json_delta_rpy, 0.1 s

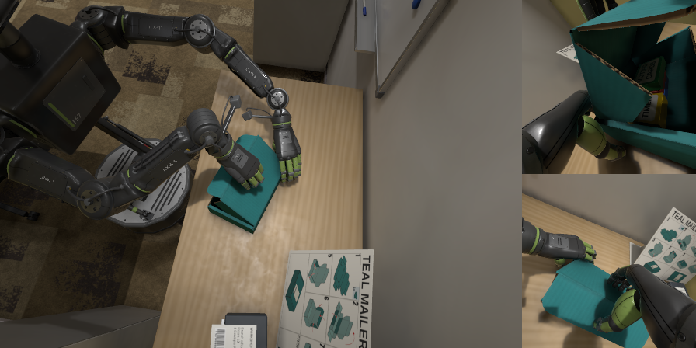R 610 1 962, -17 12 -98, 98 -10 -18, 71, tips 15 3 125, 21 88 125, 4 89 125, -12 87 121, -27 86 110. L 704 97 839, 19 -29 -94, -55 76 -34, 80, tips 15 1 124, 21 -94 126, 4 -95 125, -12 -94 121, -27 -95 107. Base. Camera 747 -278 1689, -11 36 -93, 93 38 4

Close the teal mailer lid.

{"right": {"position": {"x": -1.6, "y": -0.4, "z": -2.8}, "rotation": {"roll": -0.6, "pitch": -2.2, "yaw": 0.5}, "grip": 0.64, "thumb": {"thumb_x": 0.3, "thumb_y": 1.0, "thumb_z": 0.0}, "index": {"index_x": 0.0, "index_y": -1.0, "index_z": 0.0}, "middle": {"middle_x": 0.0, "middle_y": -1.0, "middle_z": 0.0}, "ring": {"ring_x": 0.0, "ring_y": -1.3, "ring_z": 0.0}}}
